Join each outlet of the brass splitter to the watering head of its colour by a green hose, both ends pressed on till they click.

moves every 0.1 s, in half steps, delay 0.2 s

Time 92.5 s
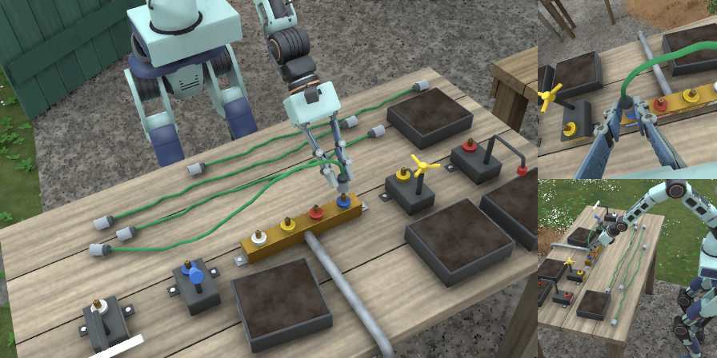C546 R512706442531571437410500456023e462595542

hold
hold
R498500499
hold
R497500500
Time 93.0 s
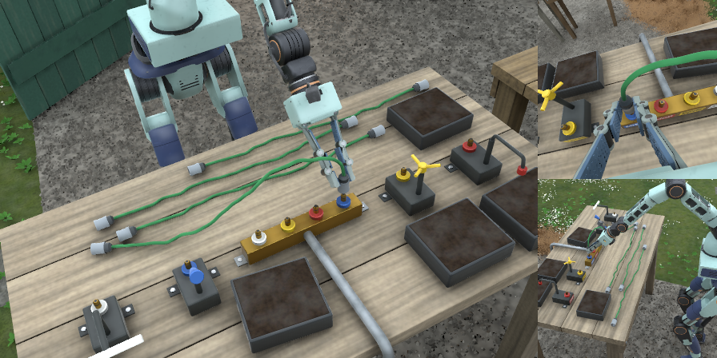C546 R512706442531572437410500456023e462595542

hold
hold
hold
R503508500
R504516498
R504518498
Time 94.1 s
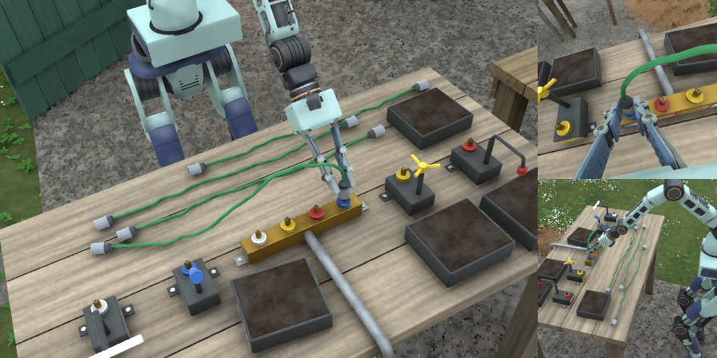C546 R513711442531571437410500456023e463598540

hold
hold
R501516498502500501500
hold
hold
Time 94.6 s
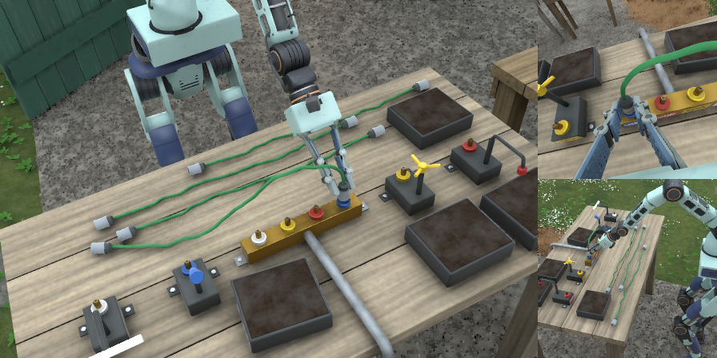C546 R512712442531571436410500456023e464599540

R500528500
R499538502
R499544502
R499550502
R500556503
R500558503
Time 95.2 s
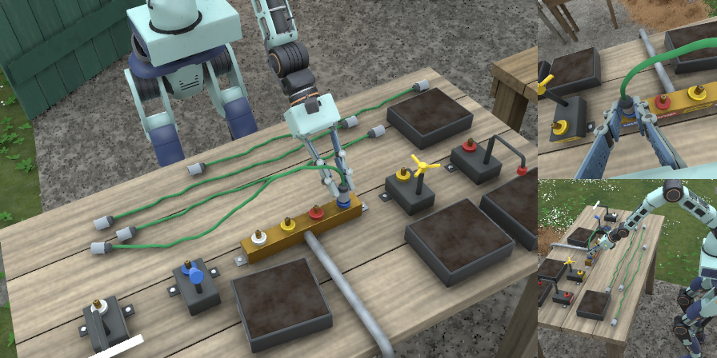C546 R512713442532569435410500456023e465600539

hold
R499548502
R499532502
R500516500
R501504498
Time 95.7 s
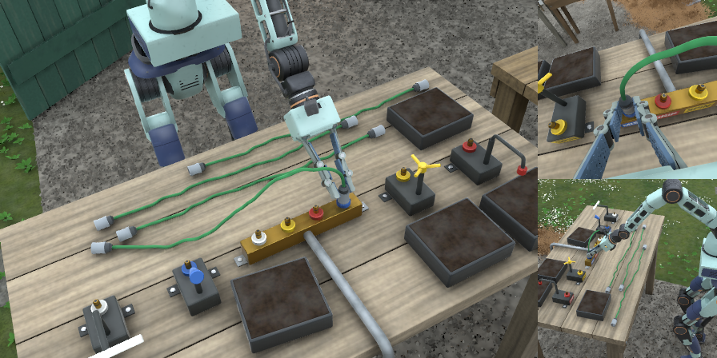C546 R512715442532568434410500456023e465601539

R501494498
R501492498
hold
R501492498
hold
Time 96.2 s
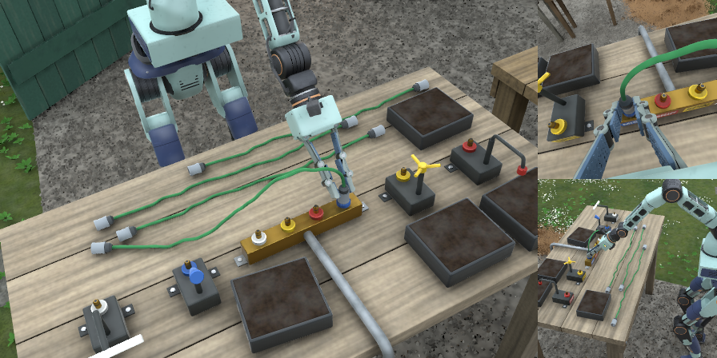C546 R513714442531571437410500456023e464600540

R501492498500500500523
hold
hold
hold
R496502505
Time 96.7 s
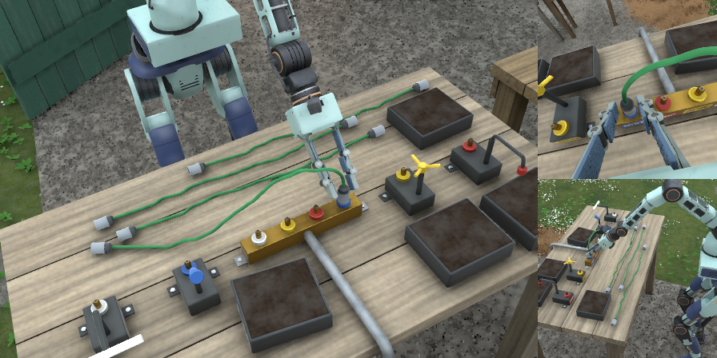C546 R513713442531571437410500456046e464599540

R485494514502498501500
R473486522503494505500
R452482525507490514500
R435484523510486522500
R423486518512482526500
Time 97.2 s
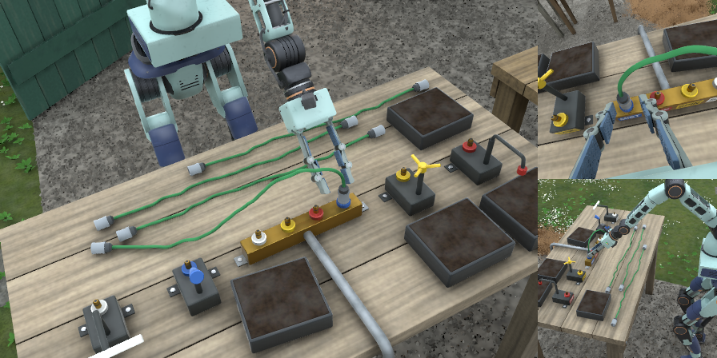C546 R507711446529574440412496452046e459594541

R413486512512480529500
R408488508514480530500
R411492502514480530500
R410492497514480530500
R410494494515480529500e466496487
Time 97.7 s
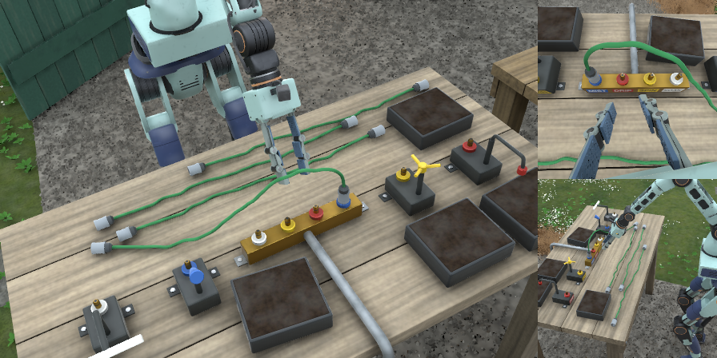C546 R484707449518587454426481436046e443586540

R413494491515480529500e475500486
R415496488514480530500e478504483
R412498485514480530500e482508481
R412498482514480530500e486512480
R415498479512482529500
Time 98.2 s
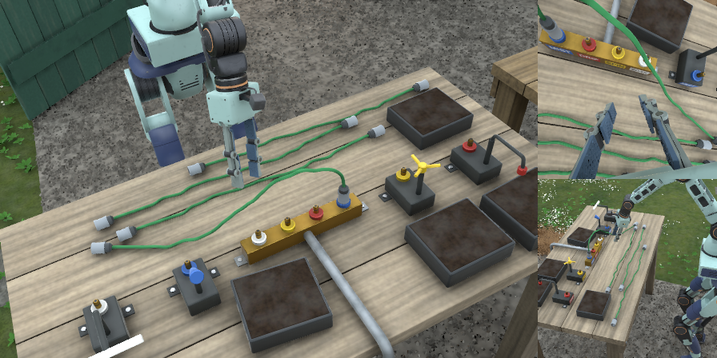C546 R459705447500595468447473420046e435586535

R416498478512482529500
R413498475512480532500
R416498475512480529500
R416498472512480529500
R417500471512480529500
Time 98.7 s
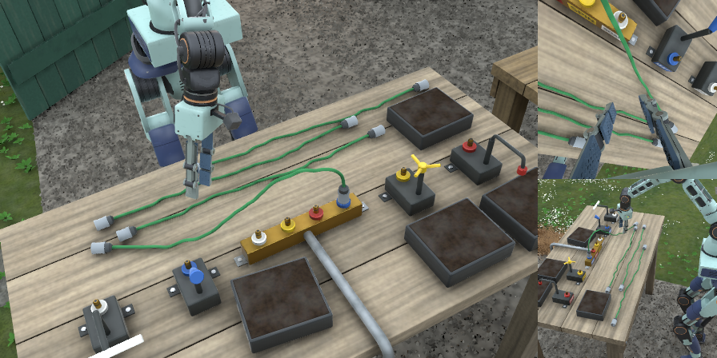C546 R435705440479595478471472408046e433591528

R418500469512480532500
R418500469512480532500
R421500469512480529500
R419502465512480529500
R422504464512480529500
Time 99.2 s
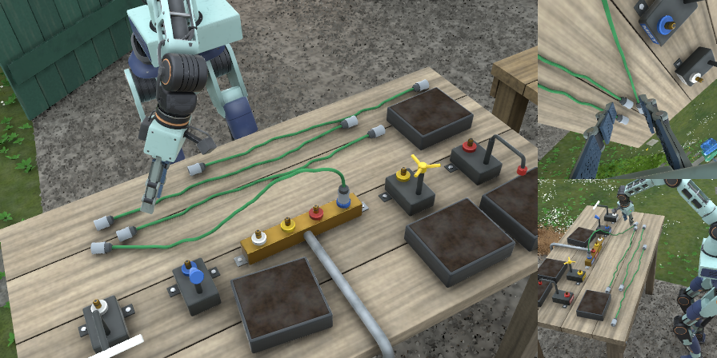C546 R412704432457589483497480402046e432600520

R424506466511480530500
R430506468511480530500
R443510472510480528500
R459514477510482525500
R476516485507486519500
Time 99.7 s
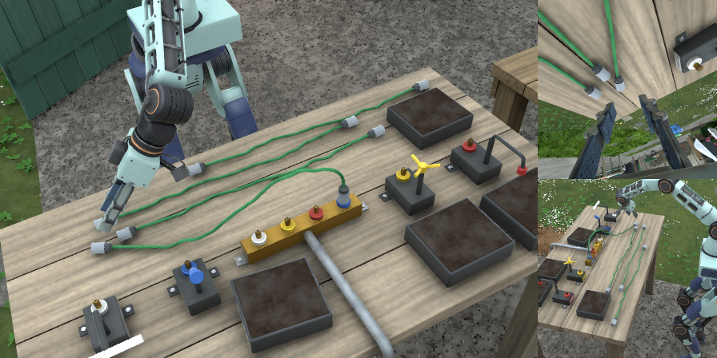C546 R391706422436575483521496402046e432611512

R491510492504492511500
hold
hold
hold
hold
hold
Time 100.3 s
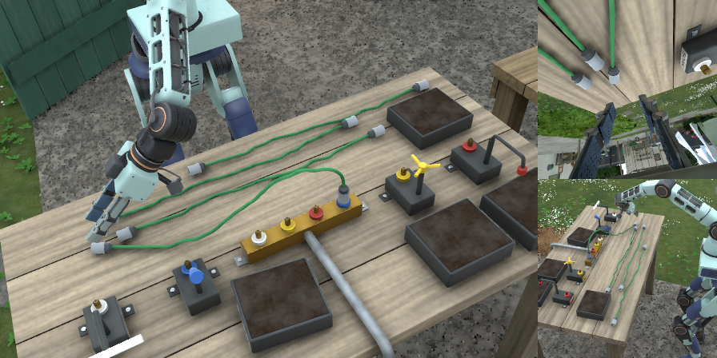C546 R389708421432571482526501404046e433615510

R500502503
hold
R500500500
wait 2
R495512506500508500500
R491526511500516500497
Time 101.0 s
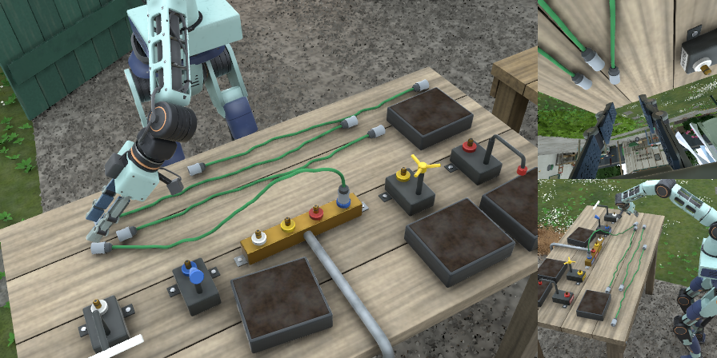C546 R389708421432571482526500404046e433615511

R488542511500520500500
R489552509500520500495
R492566506500520500500
R496570505500518500500
R499552502
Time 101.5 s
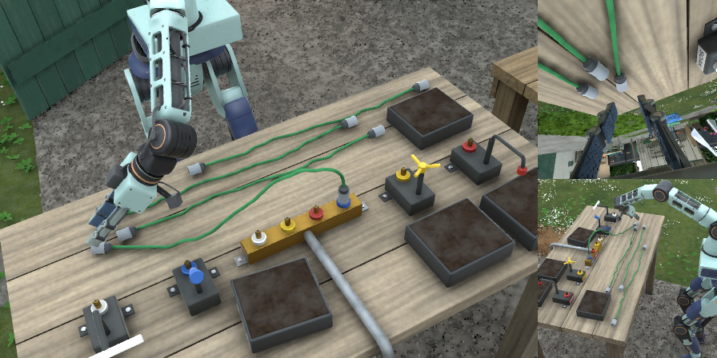C546 R387721424430571494509501400041e433629505

R500526500
R500510500
hold
hold
R500498500500500500460
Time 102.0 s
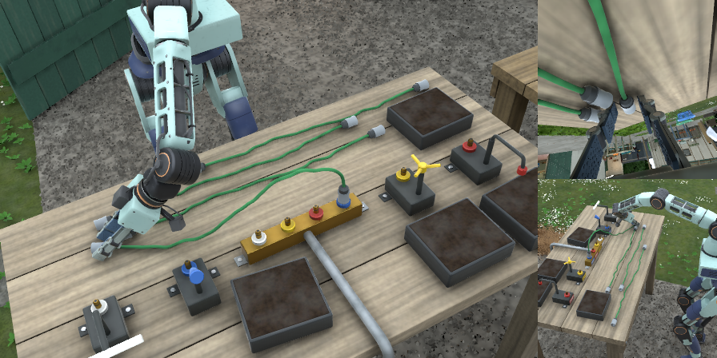C546 R387728424429571497505501400041e432636503

hold
hold
hold
hold
hold
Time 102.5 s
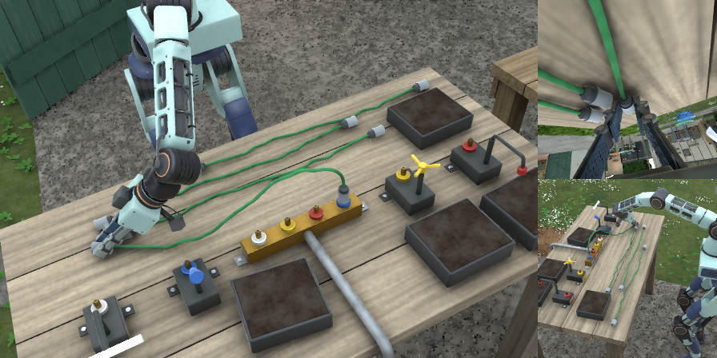C546 R387728424429571497505501400023e432636503

hold
hold
hold
hold
R504488498497504495500
R511474496492508488500
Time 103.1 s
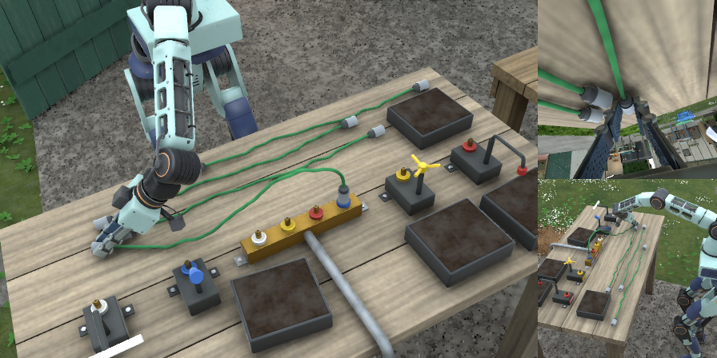C546 R387728424429571497505501400023e432636503

R519468493487512478500
R525472490484516473500
R529474488484518470500
R532478488484518470500
R533480486484518470500
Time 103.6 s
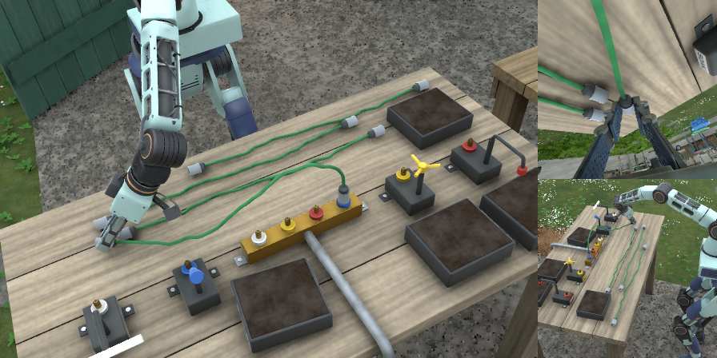C546 R393720421447584495489487401023e427625505

R532480485484516470500
R532482485484516470500
R533484486482516471500
R533484486482518471500
R535482488482518469500
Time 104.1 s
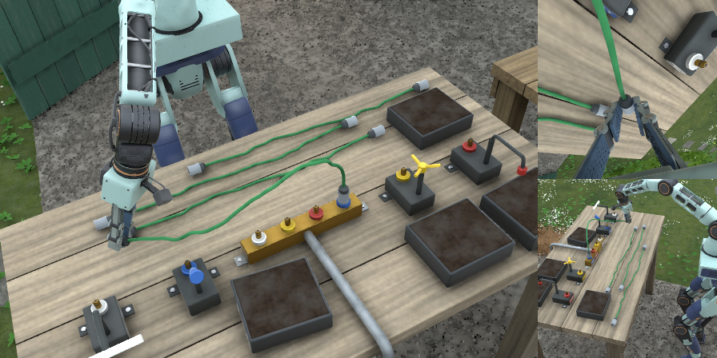C546 R401716418468594488470478407023e420617508

R533484486482516469500
R534484485484516470500
R534486485484518470500
R533486486482518469500
R535486488482516469500
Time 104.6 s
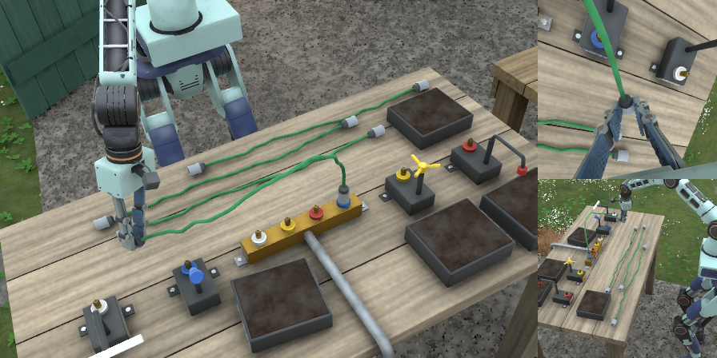C546 R412711413494596474446475420023e413609512

R535486488484516470500
R535488488482518471500
R536488486482518471500
R537488487484516470500
R537490487482516469500
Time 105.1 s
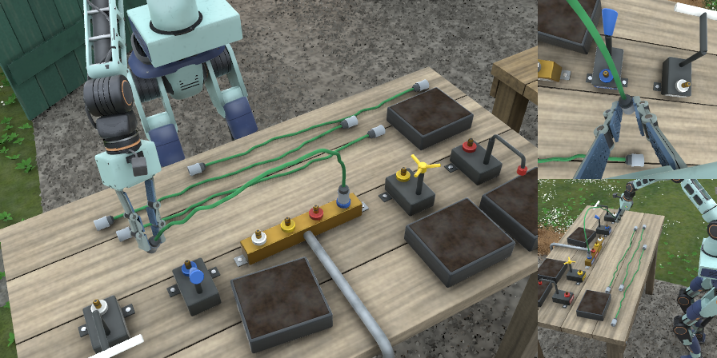C546 R422708410515589457427480434023e406602516

R536492486481516470500
R537494485482518469500
R533500483484516470500
R526504485484516473500
R518506489485514474500
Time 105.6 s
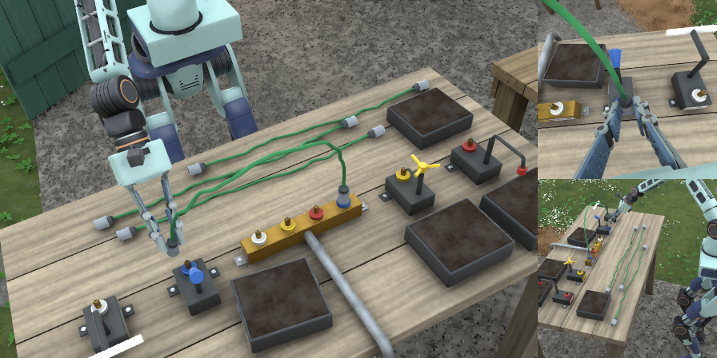C546 R431706406528576441415491448023e395603518

R511506491489510480500
R502504494494506489500
R501502498
hold
hold
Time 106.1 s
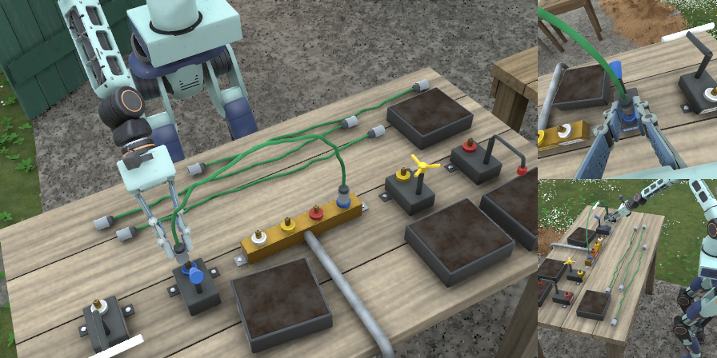C546 R433707404533566432410500456023e385609517

hold
hold
hold
hold
R506506502
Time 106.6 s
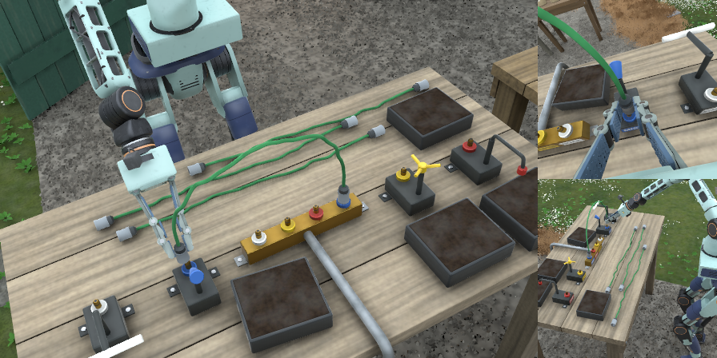C546 R434708404533566432410500456023e385609517

R509512505
R506516502
R503516500
R500516500
R500516500
R500518500
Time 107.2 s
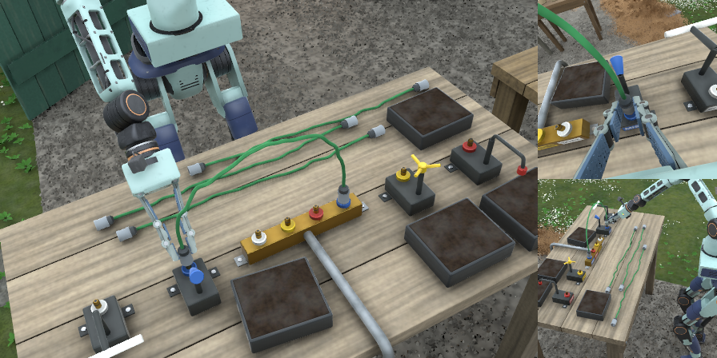C546 R435711404533566432410500456023e385611515

R500520500
R500528503
R500534503
R499542504
R499548504
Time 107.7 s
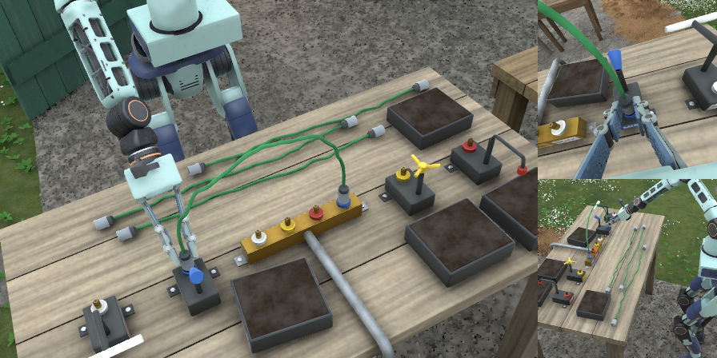C546 R435714405533564431410499456023e383614514

R499550504
R498550506
hold
R498548506
R499534504
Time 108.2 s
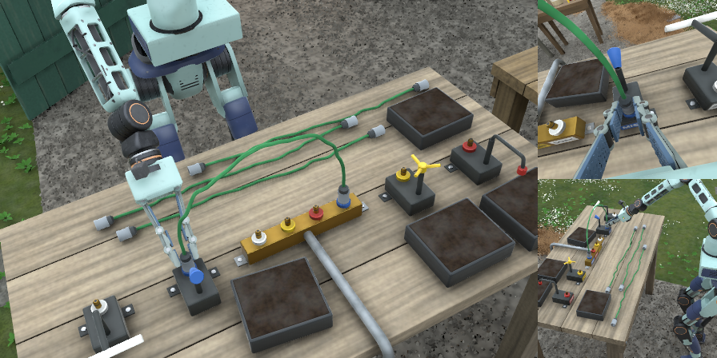C546 R435715405534563430410499456023e381617514

R500516503
R502504501
R502494501
R500492500
hold
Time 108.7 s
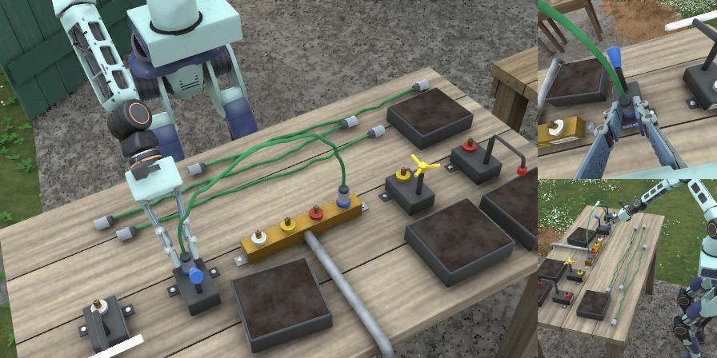C546 R435715404533565432410500456023e383614514

hold
hold
hold
R502492501498500499523
hold
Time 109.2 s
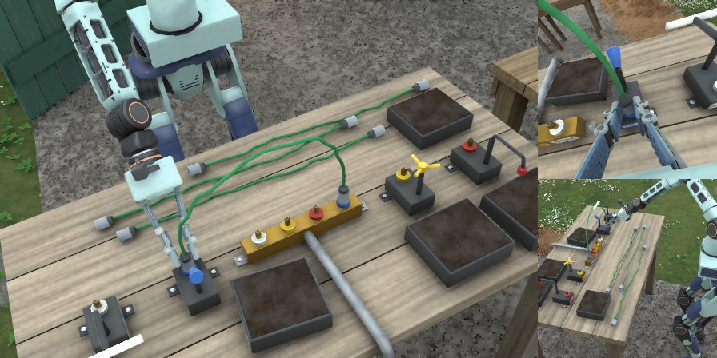C546 R435715404533566432410500456023e384613514

hold
hold
hold
R499502502
R499498510503500500500
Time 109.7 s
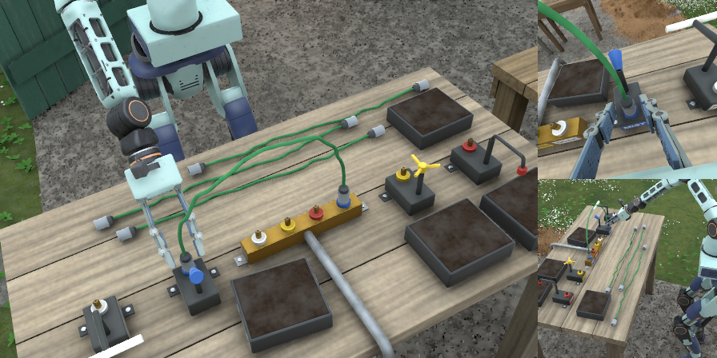C546 R435714404533565432410500456046e384613515

R498492527506504500500
R509488545511508496500
R526490559519512493500
R540496567525516493500
R550498570529518491500
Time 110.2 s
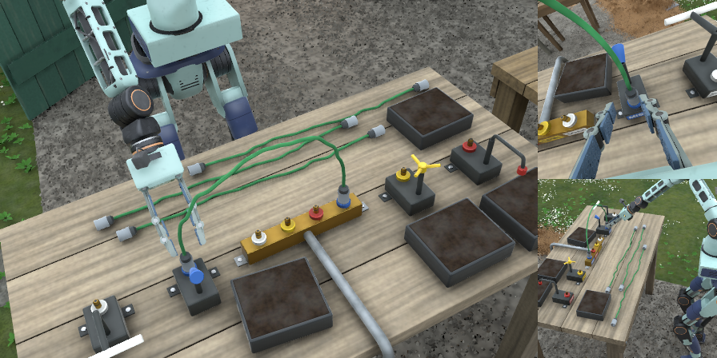C546 R438712415531571437407508463046e388605518

R559500569530520489500
R562500566530522489500
R564500563532522491500
R565500562531520492500
R567502560529520491500
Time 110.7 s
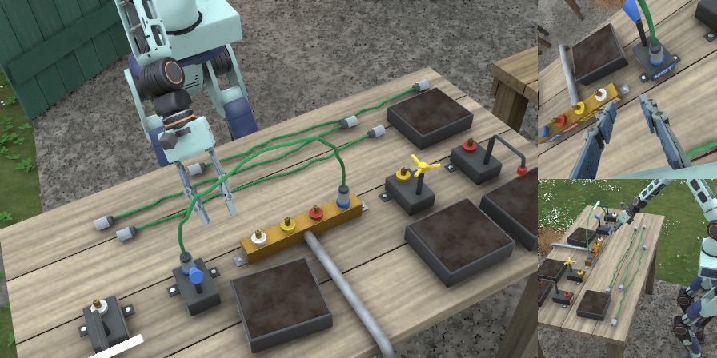C546 R454712434528584453404525487046e414591525

R567504560532520491500
R565504559532520491500
R568502559530520489500
R568502559530520489500
R569502557532520491500
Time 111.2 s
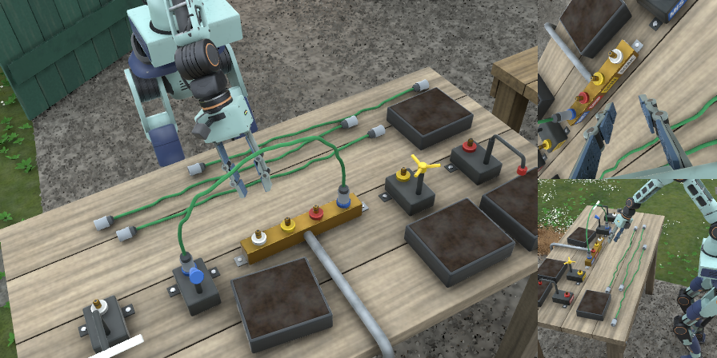C546 R473712450529592473407534514046e434589532

R568504556532520491500
R568504556529520491500
R568502556530520489500
R569502557530520489500
R569502555530520489500
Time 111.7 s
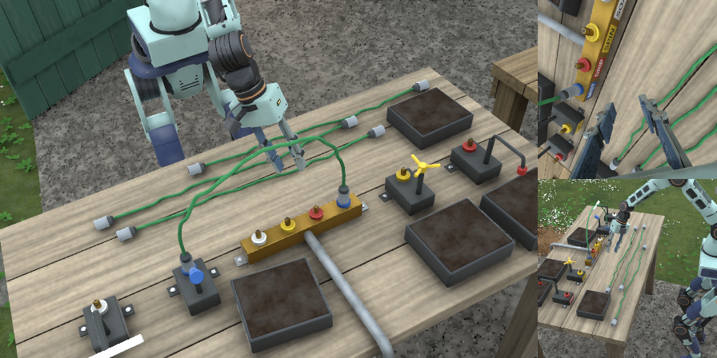C546 R490712464534594492414534539046e444591534

R566502555530520489500e524514500
R568502553529520488500
R566502555529520488500
R568500556530520489500
R568502556530520489500
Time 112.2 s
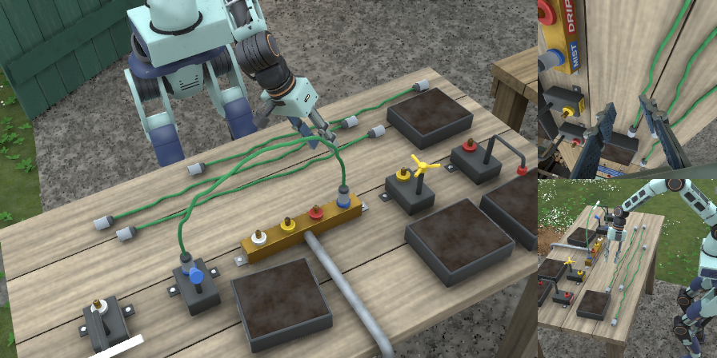C546 R511713481545589512430526566046e450594533

R568504556530520489500
R568506556530520489500
R563508552530522489500
R556510546530522489500
R541514533528518490500
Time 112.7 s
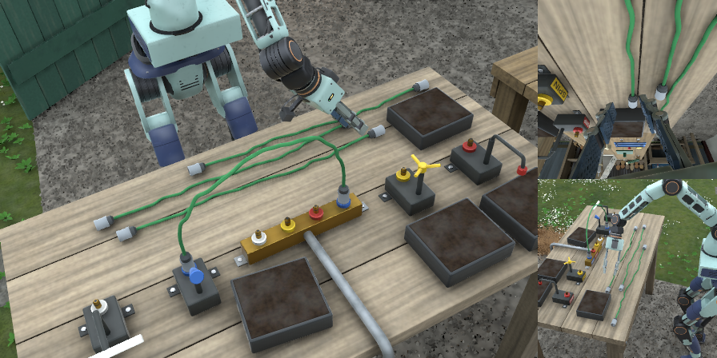C546 R528714495555579525445512583046e454599531

R530516521522514490500
R516512512514510493500
R506506502
hold
R500500500500500500500
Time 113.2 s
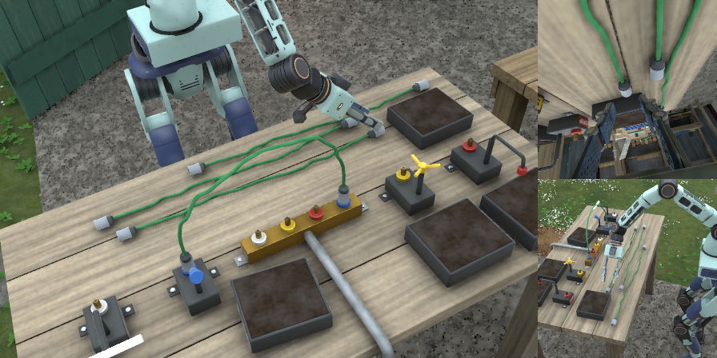C546 R535718500563571531456500590046e454604527

hold
R503508503500500500497
R512524505
R516536509
R513542506
R507536504
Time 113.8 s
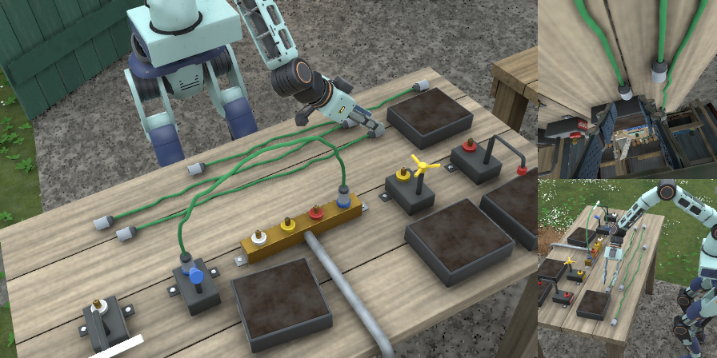C546 R537722501563571531456500590043e456607526

R502528501
R500516500500500500497
hold
hold
R500498500500500500460
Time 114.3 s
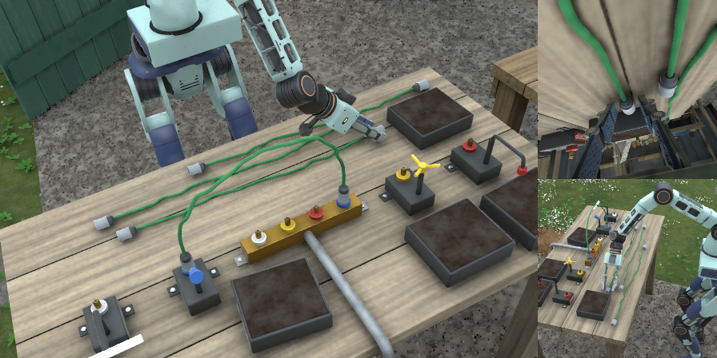C546 R538728502563571532455500590040e457612523

hold
hold
hold
hold
hold
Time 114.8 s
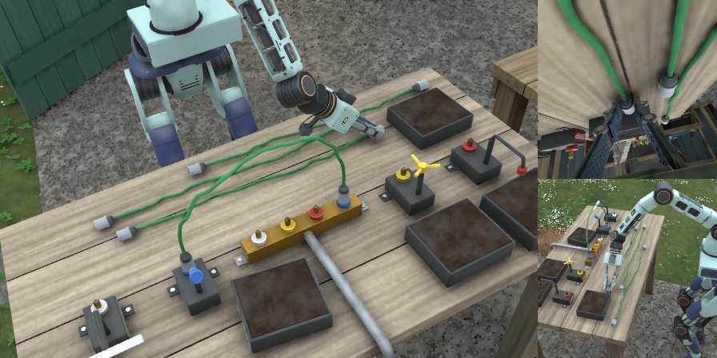C546 R538728502563571532455500590023e457612523

hold
hold
R501490496493496502500
R502478491486490504500
R505474485481484507500
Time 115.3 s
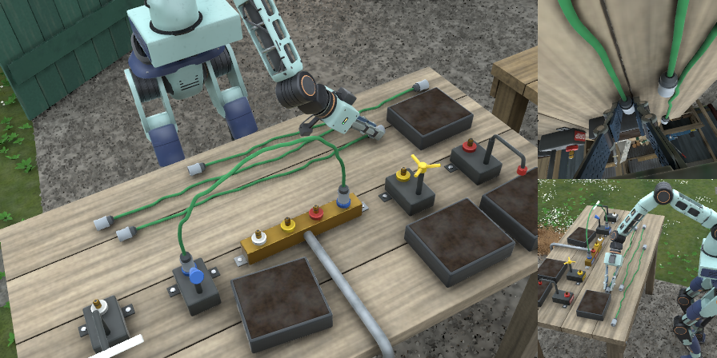C546 R538727501562572531453503588023e457611524

R506476478474480509500
R508478475470478511500
R507480474470478511500
R507482474471480509500
R508484472471478509500
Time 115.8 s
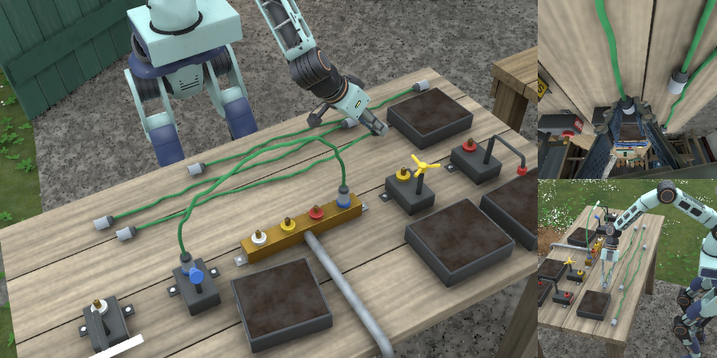C546 R539721495550584521436519575023e462606532

R508484472470478511500
R508486472470478511500
R508484472468478509500
R506486471470478511500
R506484471470478511500
